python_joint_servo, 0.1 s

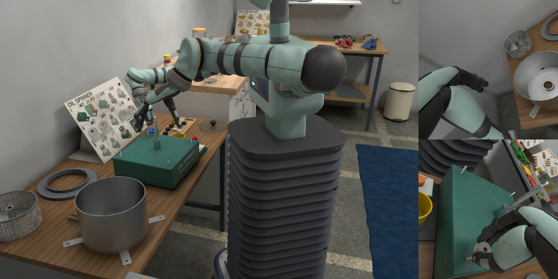R joints 38 54 -24 75 136 -116 -51, 460 -332 897, -1 -1 -100, -26 97 0, 13, tips 13 25 104, 20 49 104, 6 52 105. L joints 101 96 -82 123 103 -73 71, 460 290 1144, 0 0 -100, -100 8 0, 81, tips 13 10 103, 18 -89 104, 3 -90 105. Torso joints 286. Base. Camera 520 1125 1501, -20 -88 -43, -97 23 -1
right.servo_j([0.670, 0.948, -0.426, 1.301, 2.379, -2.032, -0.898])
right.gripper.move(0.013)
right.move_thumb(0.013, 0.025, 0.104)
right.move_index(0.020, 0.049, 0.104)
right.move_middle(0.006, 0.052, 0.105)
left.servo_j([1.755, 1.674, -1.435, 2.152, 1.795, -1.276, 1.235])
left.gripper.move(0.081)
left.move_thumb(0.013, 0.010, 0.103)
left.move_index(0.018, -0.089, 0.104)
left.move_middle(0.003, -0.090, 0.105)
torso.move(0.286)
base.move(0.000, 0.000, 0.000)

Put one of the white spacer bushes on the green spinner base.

right.servo_j([0.679, 0.925, -0.425, 1.280, 2.354, -2.021, -0.912])
right.gripper.move(0.000)
right.move_thumb(0.013, 0.036, 0.101)
right.move_index(0.019, 0.046, 0.103)
right.move_middle(0.005, 0.044, 0.102)
left.servo_j([1.756, 1.676, -1.434, 2.154, 1.796, -1.276, 1.236])
